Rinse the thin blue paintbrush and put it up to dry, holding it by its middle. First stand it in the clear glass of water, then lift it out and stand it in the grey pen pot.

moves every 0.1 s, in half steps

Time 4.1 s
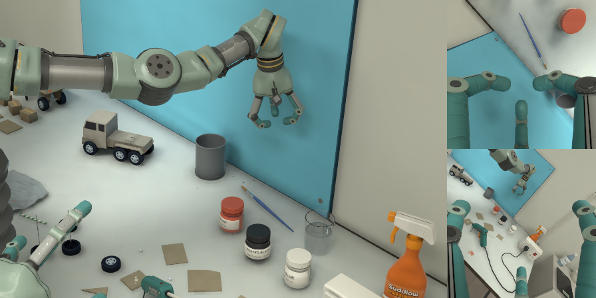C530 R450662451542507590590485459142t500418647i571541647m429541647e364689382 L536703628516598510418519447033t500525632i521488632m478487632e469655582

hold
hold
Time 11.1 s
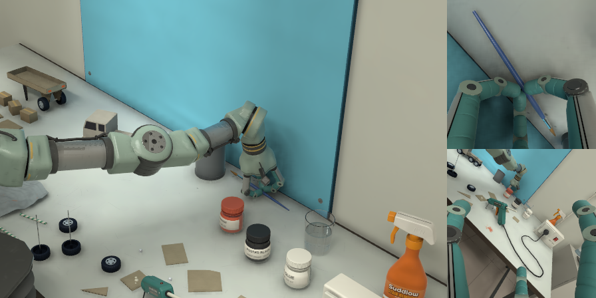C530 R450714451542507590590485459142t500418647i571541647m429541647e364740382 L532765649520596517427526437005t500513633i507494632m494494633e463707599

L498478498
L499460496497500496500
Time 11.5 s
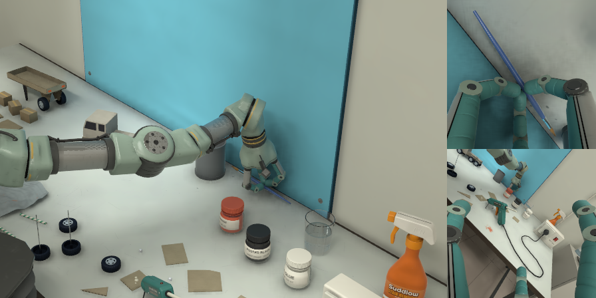C530 R450714451542507590590485459142t500418647i571541647m429541647e364740382 L533759648524596514428527436004t500513633i507494632m494494633e464706596

L502412482477500477500
L510398467473500474500
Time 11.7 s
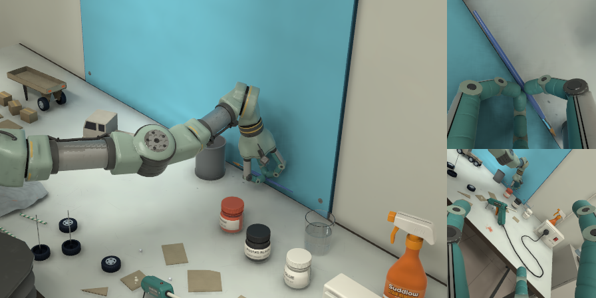C530 R450714451542507590590485459142t500418647i571541647m429541647e364740382 L534751647531595507430528434004t500513633i507494632m494494633e465704595

L518390452473500474500t500494496i499505498m502506497
L526388439473500474500
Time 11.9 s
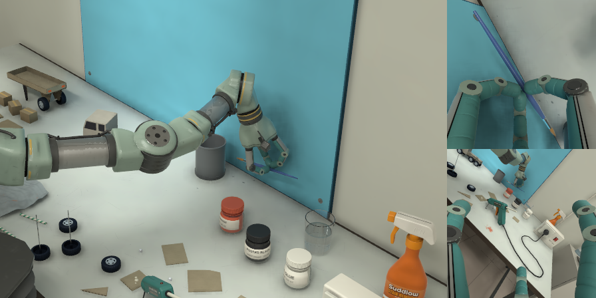C530 R450714451542507590590485459142t500418647i571541647m429541647e364740382 L535744643537593501432528432004t500513633i507494632m494494633e466701592

L534392428473500474500
L539402416471500472500
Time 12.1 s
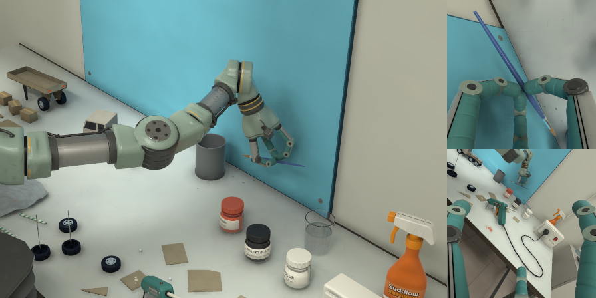C530 R450714451542507590590485459142t500418647i571541647m429541647e364740382 L539735637544590494434527430004t500513633i507494632m494494633e468696589

L542412409471500472500
L545422403471500472500
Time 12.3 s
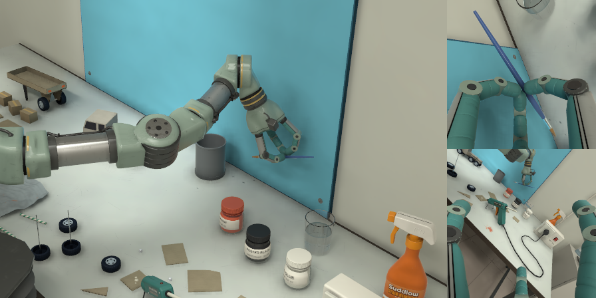C530 R450714451542507590590485459142t500418647i571541647m429541647e364740382 L544725627553583485437527427004t500513633i507494632m494494633e469693585

L550430397471500472500
L552440392471502472500e510488441
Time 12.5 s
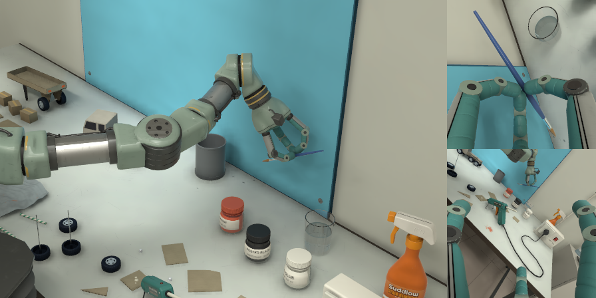C530 R450714451542507590590485459142t500418647i571541647m429541647e364740382 L548720621558579480439526426004t500513633i507494632m494494633e470691580

L555448388473502472500e510498441
L555458386473500474500e508500437
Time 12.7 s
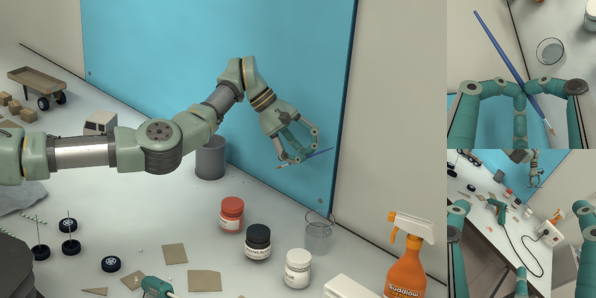C530 R450714451542507590590485459142t500418647i571541647m429541647e364740382 L553716611564572473440525424004t500513633i507494632m494494633e471690575

L555468386473500474500
L555478386471500472500
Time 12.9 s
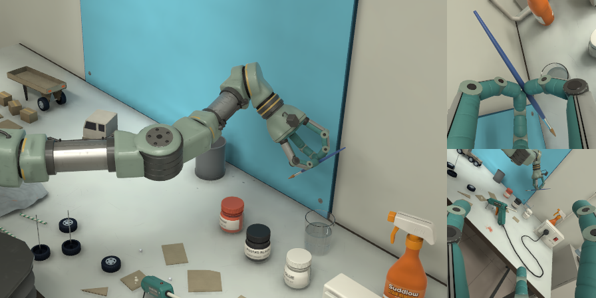C530 R450714451542507590590485459142t500418647i571541647m429541647e364740382 L560712598571562466442523421004t500513633i507494632m494494633e472690569

L550488394471500472500
L544500407471500472500
